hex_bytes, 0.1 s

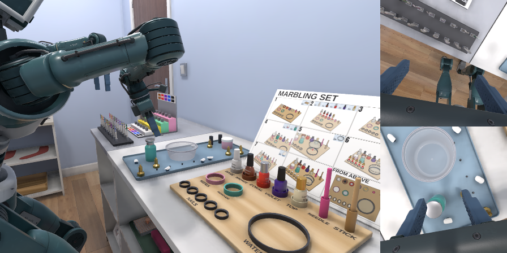R -129 209 811, 32 94 10, 31 0 -95, 60. L -410 72 1093, 0 100 0, 67 0 -74, 110. Base. Camera 335, 0 23 97, 100 1 0

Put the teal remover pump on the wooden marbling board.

7BD79A8208017CB802756800800800800800800000800800800
